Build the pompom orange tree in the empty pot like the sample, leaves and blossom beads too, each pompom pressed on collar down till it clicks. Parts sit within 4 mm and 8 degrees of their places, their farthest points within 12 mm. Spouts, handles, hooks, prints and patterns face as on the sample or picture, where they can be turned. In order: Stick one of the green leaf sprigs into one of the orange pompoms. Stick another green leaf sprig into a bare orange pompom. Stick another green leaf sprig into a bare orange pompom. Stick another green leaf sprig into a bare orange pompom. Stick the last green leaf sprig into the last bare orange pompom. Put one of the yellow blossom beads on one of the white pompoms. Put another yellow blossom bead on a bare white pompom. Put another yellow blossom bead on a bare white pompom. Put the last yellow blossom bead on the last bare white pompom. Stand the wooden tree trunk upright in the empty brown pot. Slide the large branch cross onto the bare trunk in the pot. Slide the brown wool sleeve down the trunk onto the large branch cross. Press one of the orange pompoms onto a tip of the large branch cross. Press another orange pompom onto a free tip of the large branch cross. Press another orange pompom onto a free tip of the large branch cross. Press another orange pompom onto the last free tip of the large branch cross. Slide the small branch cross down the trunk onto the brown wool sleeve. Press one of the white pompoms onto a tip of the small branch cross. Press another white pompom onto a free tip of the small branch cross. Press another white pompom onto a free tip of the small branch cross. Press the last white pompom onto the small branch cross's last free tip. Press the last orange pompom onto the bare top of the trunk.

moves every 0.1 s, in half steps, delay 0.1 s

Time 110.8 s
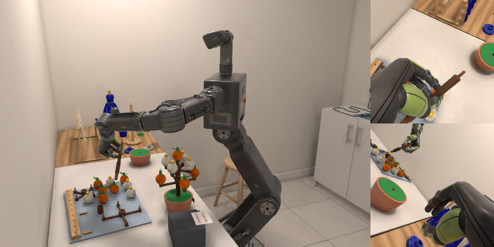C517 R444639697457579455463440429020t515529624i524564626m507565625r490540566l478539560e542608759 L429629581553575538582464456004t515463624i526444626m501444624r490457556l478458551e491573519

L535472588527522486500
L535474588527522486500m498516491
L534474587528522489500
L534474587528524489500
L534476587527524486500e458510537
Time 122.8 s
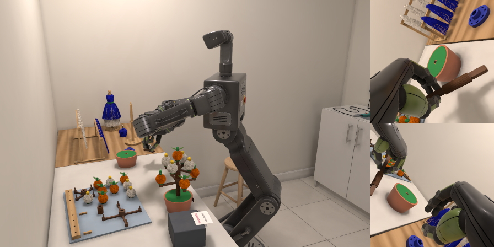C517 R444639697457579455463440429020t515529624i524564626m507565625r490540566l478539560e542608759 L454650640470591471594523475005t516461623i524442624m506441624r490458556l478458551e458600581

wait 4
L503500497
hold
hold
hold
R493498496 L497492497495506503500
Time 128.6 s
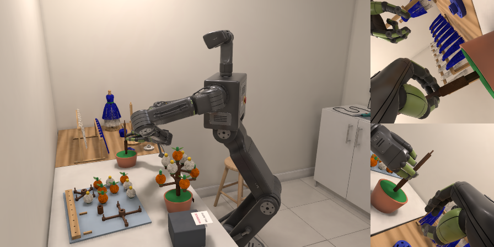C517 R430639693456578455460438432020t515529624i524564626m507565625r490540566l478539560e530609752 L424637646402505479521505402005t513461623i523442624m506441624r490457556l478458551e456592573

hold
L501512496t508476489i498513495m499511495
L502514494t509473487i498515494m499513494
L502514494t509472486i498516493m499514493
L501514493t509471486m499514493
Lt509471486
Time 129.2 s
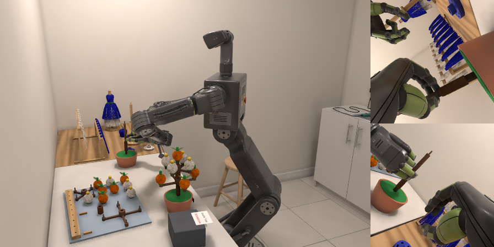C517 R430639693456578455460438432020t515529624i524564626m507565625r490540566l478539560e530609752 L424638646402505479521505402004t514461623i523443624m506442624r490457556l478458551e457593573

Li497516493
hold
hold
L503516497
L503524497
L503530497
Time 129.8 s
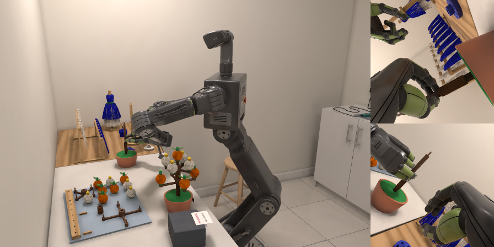C517 R430639693456578455460438432020t515529624i524564626m507565625r490540566l478539560e530609752 L424640645402505479521505402004t513461623i522442624m505442624r490457556l478458551e457593573

L503530497
L503522497
L503512497
L503504497t511471485
L503496497
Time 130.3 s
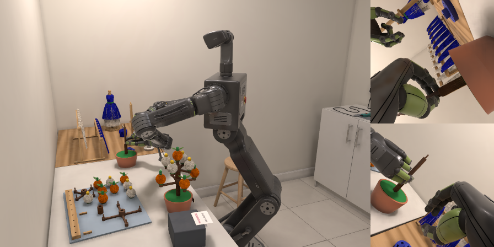C517 R430639693456578455460439432020t515529624i524564626m507565625r490540566l478539560e530609752 L424642645402505479521505402004t513461623i522442624m505441624r490457556l478458551e457596573

L503496497
hold
L503498497
hold
Lt507478490i499513495m500511495
L503498500t502492498i500504499m500504499
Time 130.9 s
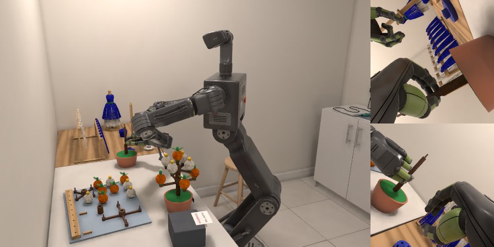C517 R430639693456578455460439432020t515529624i524564626m507565625r490540566l478539560e530609753 L424642645402506479521504402004t515461623i523442625m506441624r490457556l478458551e457595573

L503496500t500501500i500499500m500499500
Lt500503500i499497500m499497500
L506496500t500504500i500495500m500495500
L527496505t500520500i500482500m500483500r500501502l501502502
L550496506t500525501i501479501m501479501r500502506l500501503
L557486483505498491500t500520501m501484501r500501504l501502505e511518475
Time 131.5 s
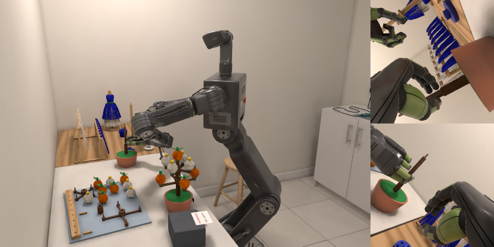C517 R430639693456578455460439432020t515529624i524564626m507565625r490540566l478539560e530609753 L426642646402506479521504402019t515469623i522435625m505434624r490457557l478458552e457596573

L547476454510496482500r500501503l500501503
L524468426514494475500i501498500m500498500r500500502
L503464410516494472500l500500502
L486464406516494472500r500500502e535436382
L473464409515492470500r500500502e548430386
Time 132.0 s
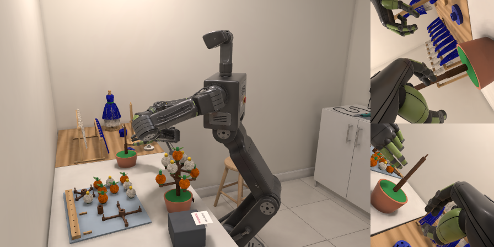C517 R430639693456578455460438432020t515529624i524564626m507565625r490540566l478539560e530609753 L435636632406525477526509404055t515489624i524418626m506418625r490459562l478460556e462593556

L466464410516492469500r500500502l500500502e566432386
L464464409516492469500r500500502e582438391
L464466406516492469500e596450400
L466468405516492469500l501500501e601462413
L471472404516492469500r500501501
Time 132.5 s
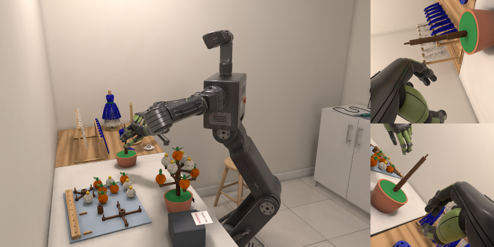C517 R430639693456578455460439432020t515529624i524564626m507565625r490540566l478539560e530609753 L427629608419554477536514408055t515489624i524418626m506418625r490459565l478460559e481576526

L476476405516492469500
L479480408518492470500
L483482409516492472500
L487486410516494472500
L492488411516494472500
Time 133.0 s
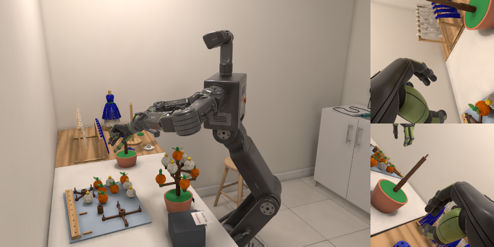C517 R430639693456578455460439432020t515529624i524564626m507565625r490540566l478539560e530609752 L421624583439577482547516413055t515489624i524418626m506418625r490460566l479460560e506574512

L494494411515492470500
L500502411516492469500
L504510412517494467500
L510516414518494470500e514508499
L516526419518494470500e508512499
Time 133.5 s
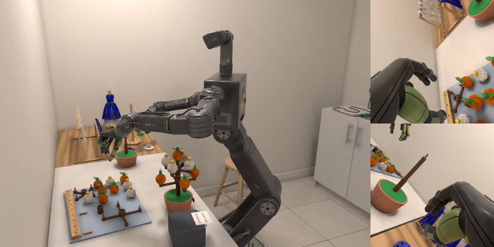C517 R430639693456578455460439432020t515529624i524564626m507565625r490540566l478539560e530609752 L420625559464593492557515419055t515489624i524418626m506418625r490460566l479460560e516575509

L522534422516492469500
L525544424516492469500
L530552428516494469500
L533556428516494469500
L534558429516492469500
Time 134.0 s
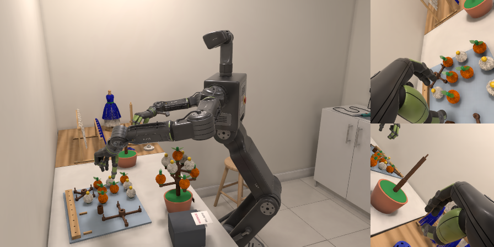C517 R430639693456578455460439432020t515529624i524564626m507565625r490540566l478539560e530609752 L426636538492599506565510425055t515489624i524418626m506418625r490460566l479460560e517576509

L534558429516492469500
L533558431518492470500
L529550438515492473500
L522538450511494478500
L515522470506496487500
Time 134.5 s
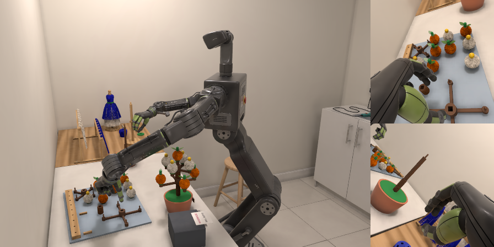C517 R430639693456578455460439432020t515529624i524564626m507565625r490540566l478539560e530609752 L435652519519596522572502431055t515489624i524418626m506418625r490460566l479460560e505575513

L506506490
R504496501
hold
hold
L502498501
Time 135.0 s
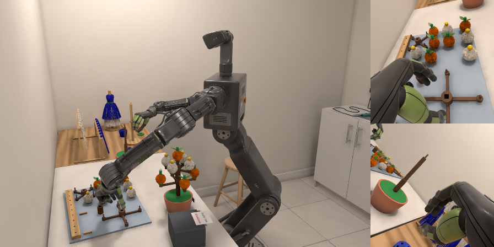C517 R430639693456578455460439432020t515529624i524564626m507565625r490540566l478539560e530609753 L437655515524594525573500432055t515489624i524418626m506418625r490460566l479460560e499576515

L503502503t500493500i500507500m500507500
L506516508t501498500i500501500m500501500
L508528515t500498500i500502500m500502500
L508534518t500496500i500506500m500505500
L510536516i500505500m500505500
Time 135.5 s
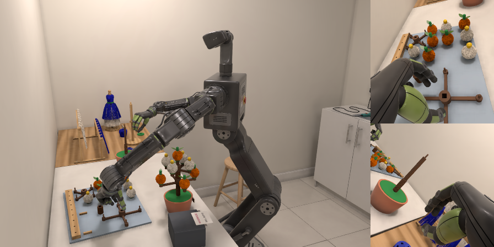C517 R430639693456578455460439432020t515529624i524564626m507565625r490540566l478539560e530609753 L438658517524594525573500432050t515485624i524421626m506421625r490460566l479460560e498576515

L511534515502500501500i500506500m500505500
L512528513t500496500i500504500m500504500
L512516508t500496500
Lt500495499i500503499r500500499l500500499
Lt500498500i500500499r500499500l500501500
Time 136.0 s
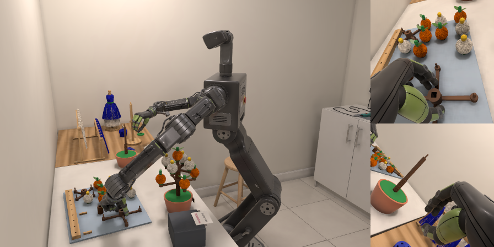C517 R430639693456578455460439432020t515529624i524564626m507565625r490540566l478539560e530609753 L440667520524594526573500432036t515479625i524429626m506428625r490460566l479460560e499581515

hold
L502498501i500499500
hold
Lt500495500i500503501m500505500r500501500
hold
Lt500495500i500504500m500505500
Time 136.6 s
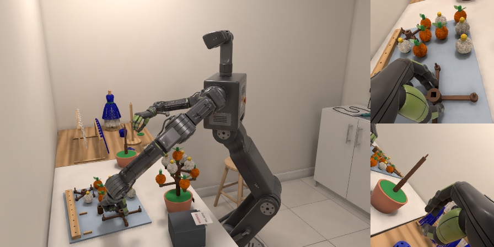C517 R430639693456578455460439432020t515529624i524564626m507565625r490540566l478539560e530609753 L440667520524594526573500432027t515474625i524431626m506432625r490460566l479461560e499581515

Lt500495500i500506500m500505500
Lt500495500i500506500m500505500
Lt500500499i500506500m501500500
Lt500501500i500506500
Lt500496499i500502499m500502499
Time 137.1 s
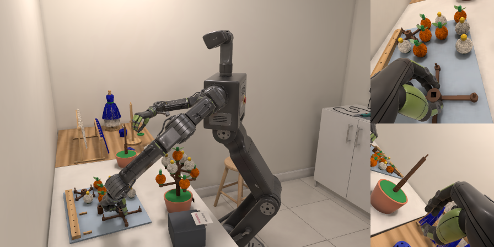C517 R430639693456578455460439432020t515529624i524564626m507565625r490540566l478539560e530609753 L440667520523594526573500432021t515473625i524438626m507435626r490460566l479461560e499581515

Lt501489498i499503499m499505499r500499499l500499499
Lt501487497m499506498r500500497l501500497
Lt501488497i499504498l501499497
L502494501i499505498m500506498r500500497
L500494500498500499500r500500497l501500497
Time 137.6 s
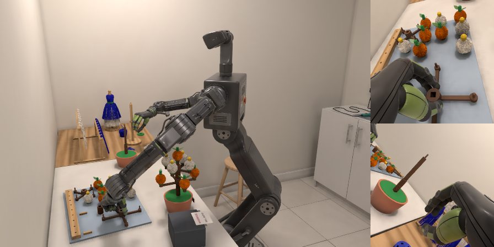C517 R430639693456578455460439432020t515529624i524564626m507565625r490540566l478539560e530609753 L440667520524594526573500432019t515471624i524438625m506436625r490460563l479461557e499581515

Lt501488497r500500497l500500498
L500490503m500507498r500500497l500500498
L502474501i499505499r500500497l500500498
L502456501l500499498
L502438501t501487496m500507497r500499497l500499498
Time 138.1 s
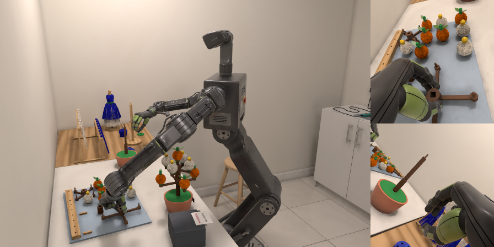C517 R430639693456578455460439432020t515529624i524564626m507565625r490540566l478539560e530609753 L439663520524594525573499432018t515471624i524438625m506436626r490460559l479460554e500580515

L498426512i499506498
L490424533500502500500l500499499
L481430560500504500500r500499499l500499499
L472444579t501486496
L469454589502502501500r499498499l500499499
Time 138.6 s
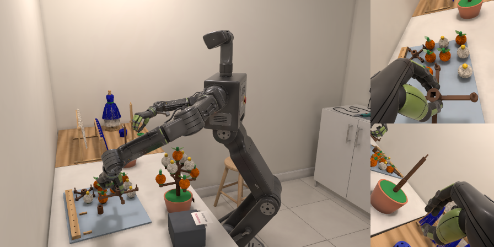C517 R430639693456578455460439432020t515529624i524564626m507565625r490540566l478539560e530609753 L436645528524594524572499431018t515471624i524439625m507436625r490459557l478459551e507573512

L467458591502502501500
L469460592
L469460595500502500500
L470458593
L473454593502502501500
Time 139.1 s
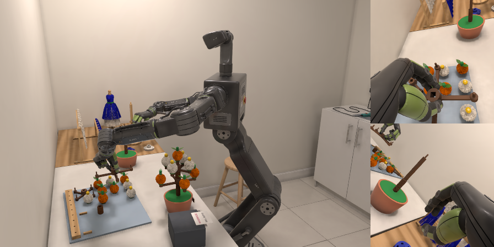C517 R430639693456578455460439432020t515529624i524564626m507565625r490540566l478539560e530609753 L426634555525594523570499429018t515471624i524439625m507436625r490457556l478458551e502574514

L477452591502502501500
L483450591502502501500
L487448592500502500500
L490446592500502500500
L494444590500502500500
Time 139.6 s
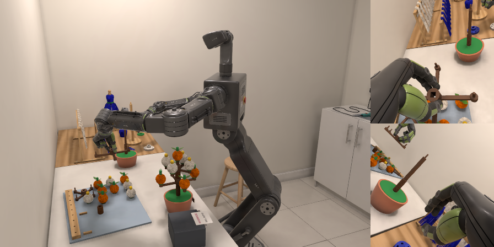C517 R430639693456578455460439432020t515529624i524564626m507565625r490540566l478539560e530609753 L421622577525594523569500428018t515471624i524439625m507436625r490457556l478458551e494576517

L498442588500502500500
L500442589502502501500
L500444592502504501500
L499450594
L498462598500502500500
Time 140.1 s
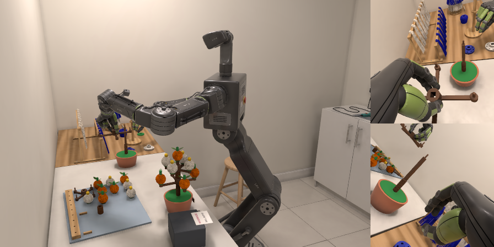C517 R430639693456578455460439432020t515529624i524564626m507565625r490540566l478539560e530609753 L420608601525594523567500426018t515471624i524439625m507436625r490457556l478458551e483577525

L498476601500502500500t500486497m499508497
L498490604500502500500
L498500604500502500500e448500564
Re498506496 L498508604502502501500e453498565
L498514595502502501500t501485495m500509496
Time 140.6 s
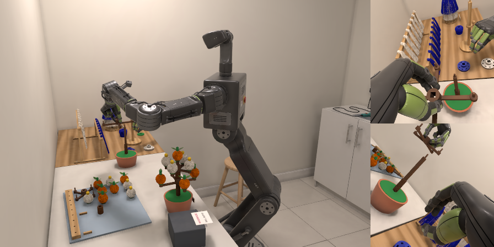C517 R430639693456578455460439432020t515529624i524564626m507565625r490540566l478539560e530609753 L419604628526594522566499424018t515471625i524439625m506436625r490457556l478458551e468577540

L499518575i499506498
L501514551
L502508523
L502500504
hold
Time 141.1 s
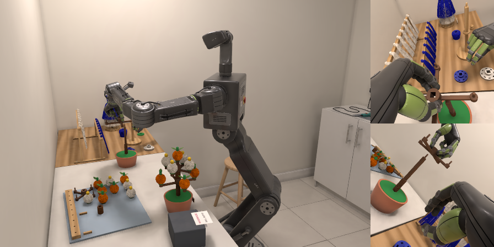C517 R430639693456578455460439432020t515529624i524564626m507565625r490540566l478539560e530610752 L418608643526594522565500424018t515471624i524439625m506436625r490457556l478458551e461578551

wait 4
L503496500
hold
hold
hold
L516502509497502503500
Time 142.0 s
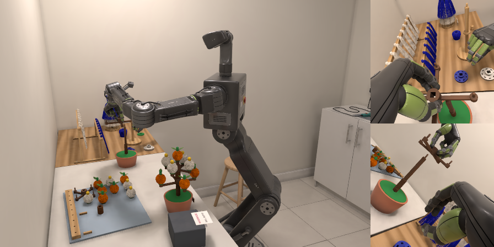C517 R430639693456578455460439432020t515529624i524564626m507565625r490540566l478539560e530610752 L418608643526594522565500424018t515471624i524439625m506436625r490457556l478458551e461578551

L528506513498502506500
L528506513
L519506508500500503500
L510510503
L504516501
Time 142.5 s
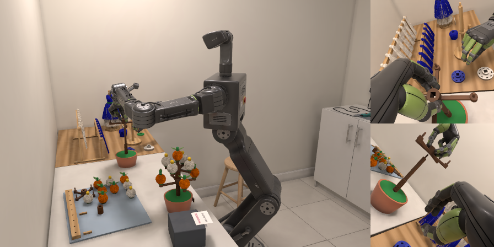C517 R430639693456578455460439432020t515529624i524564626m507565625r490540566l478539560e530610752 L423610646523595521564501423018t515471624i524439625m506436625r490457556l478458551e462578551

L502518501
L502518501
L503516500
L503514500
L501508498
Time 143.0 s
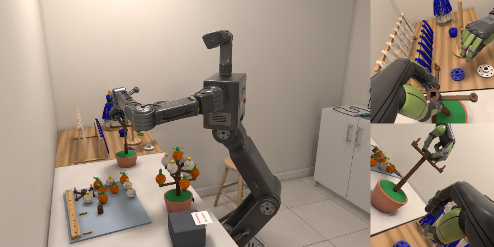C517 R430639693456578455460439432020t515529624i524564626m507565625r490540566l478539560e530610752 L423615646523595521564501423018t515471624i524439625m506436625r490457556l478458551e462581550

hold
L503498500
hold
L503500500
L502518501
L502538501498500499500
L502548501e500512503
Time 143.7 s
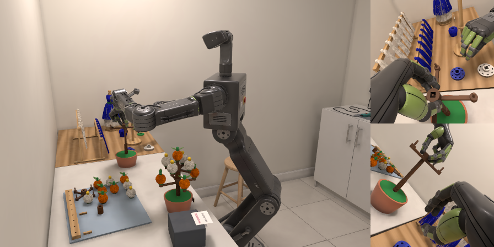C517 R430639693456578455460439432020t515529624i524564626m507565625r490540566l478539560e530610752 L423617646523595521564501423018t515471624i524439625m506436625r490457556l478458551e462582550

L502548501
L500548500500502500500
L502548501
L502548501
L503546500498500499500
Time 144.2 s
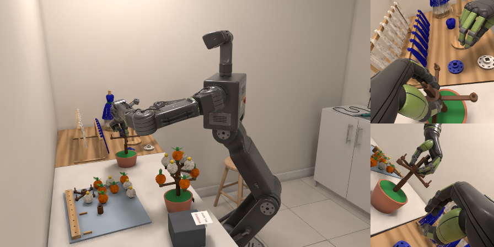C517 R430639693456578455460439432020t515529624i524564626m507565625r490540566l478539560e530610752 L422632646524595520563500423018t515471624i524439625m506436625r490457556l478458551e463588551

L503536500
L503522500
L503508500
hold
hold
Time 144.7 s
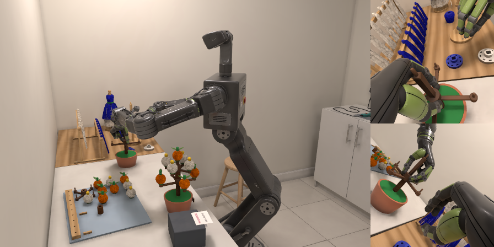C517 R430639693456578455460439432020t515529624i524564626m507565625r490540566l478539560e530610752 L422639646525595519563499423018t515471624i524439625m506436625r490457556l478458551e463590552

hold
L503498500t500492498i500503499m500504498
L504496501t500499500i500500501m500500501
L503496503500502500500t500502500i500498500m500498500
L500492500t500504500i500496500m500496500
L491474489t500510499i500487499m500490499r500501502l500501501
L479456472499498502500t500515500i500483500m500485500r501503503l501503503
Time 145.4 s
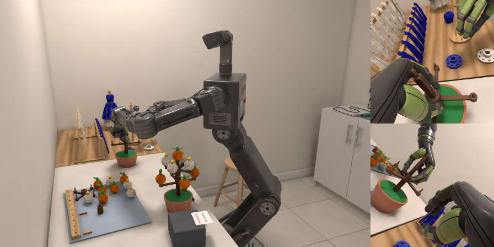C517 R430639693456578455460439432020t515529624i524564626m507565625r490540566l478539560e530610752 L422638646525595519563499422024t515474624i524436625m506433625r490457556l478458551e463590552

L481456439496488502500t500512500i500486500m500489500r500502506l500501504
L490464407493478502500t500506500r500501504l501501506
L499472394493474502500r500500503l501501505e544472427
L503478392492472503500r500500502e550472429
L504482390492472503500r500500502l500500502e553476435
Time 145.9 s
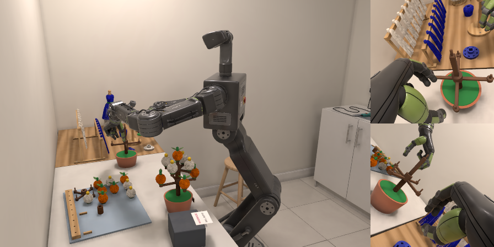C517 R430639693456578455460439432020t515529624i524564626m507565625r490540566l478539560e530610752 L418629625520596518575497433051t515487624i524420625m506420625r490460562l479461558e469584540

L503484392493472502500r500500502e553476440
L503486392493472502500r500500502l500500501
L504484393492472503500r500500502
L506488392490472502500r500500502
L506500392490472502500
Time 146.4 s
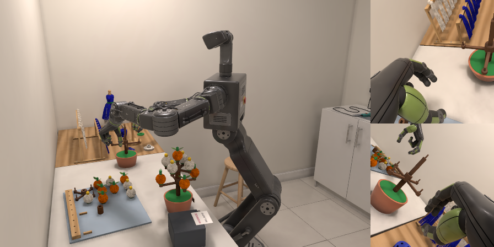C517 R430639693456578455460439432020t515529624i524564626m507565625r490540566l478539560e530610752 L419625596512598516590496456052t515487624i524420625m506420625r490460565l478461559e485578523

L504510393492472503500
L503518395492470503500
L503528398492470503500
L503534400492472503500
L505540402492472501500
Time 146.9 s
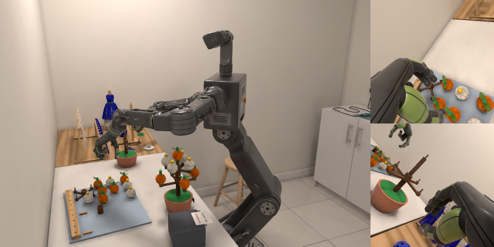C517 R430639693456578455460439432020t515529624i524564626m507565625r490540566l478539560e530610752 L419631567506599512598496482052t515487624i524420625m506420625r490460566l479461559e501574514

L505542402492472501500
L505542402492472503500
L505542402492472503500
L504542403492472503500
L504540406492472503500
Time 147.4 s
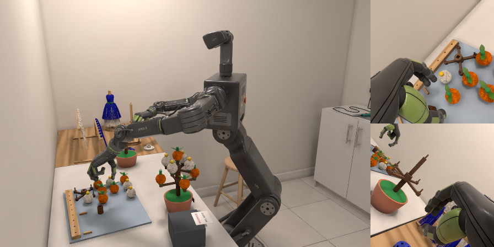C517 R430639693456578455460439432020t515529624i524564626m507565625r490540566l478539560e530610752 L419644537502600506599498512052t515487624i524420625m506420625r490460566l479461559e510571511

L504534422493476502500
L504526440495482503500
L503512469497490503500
hold
hold
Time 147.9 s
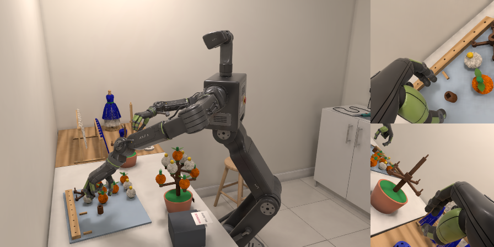C517 R430639693456578455460439432020t515529624i524564626m507565625r490540566l478539560e530610752 L419651524499600503597500525052t515487624i524420625m506420625r490460566l479461559e511571511

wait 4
L502496504
hold
hold
hold
L497522503t500495500i500505500m500504500
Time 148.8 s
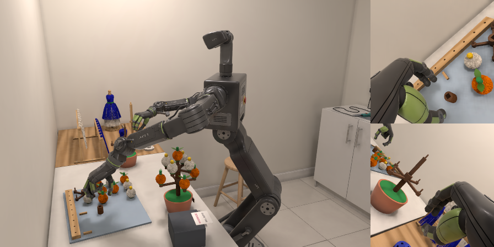C517 R430639693456578455460439432020t515529624i524564626m507565625r490540566l478539560e530610752 L419650524499600502597500525052t515487624i524420625m506420625r490460566l479461559e510571511

L493546505
L493554505t500495500i500505500m500504500
L495546506t500496500i500505500m500504500
L498540506t500496500i500505500m500504500
L500532506t500496500i500505500m500504500
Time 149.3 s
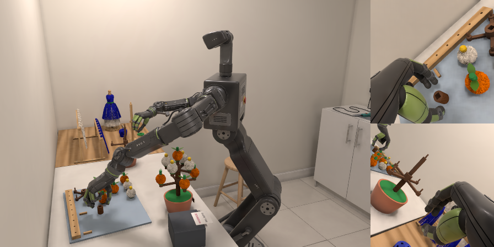C517 R430639693456578455460439432020t515529624i524564626m507565625r490540566l478539560e530610752 L417662525499600502597500525039t515481624i524427625m506426625r490460566l479461559e505574512

L503516503t500496500i500505500m500504500
L503502500t500496500i500505500m500504500
Lt500496500i500505500m500504500
Lt500496500i500505500m500504500
Lt500496500i500505500m500504500
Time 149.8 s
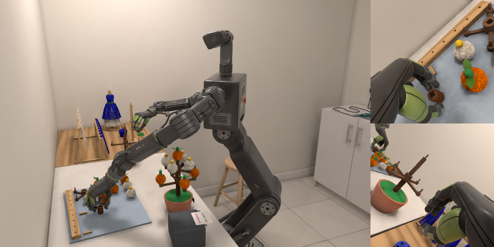C517 R430639693456578455460439432020t515529624i524564626m507565625r490540566l478539560e530610752 L417666525499600502597500525027t515475624i524435625m506432625r490460566l479461559e503576513

Lt500496500i500505500m500504500
Lt500496500i500505500m500504500
Lt500496500i500505500m500504500
L502496501t500496500i500505500m500504500
Lt500501500i499501500m500504500
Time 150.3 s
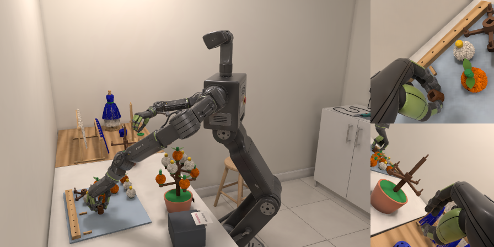C517 R430639693456578455460439432020t515529624i524564626m507565625r490540566l478539560e530610752 L417666525499600502597500525016t515470625i524442626m506438625r490460566l479461559e503576513

Lt500497499i499502499m500501500
Lt501490497i499504498m500502498r500500498l500500499
Lt501484496i499506498m500504498r500500497l501500497
Lt501485496i499507498m500505498
L502494501m500506498r500500497l501499497
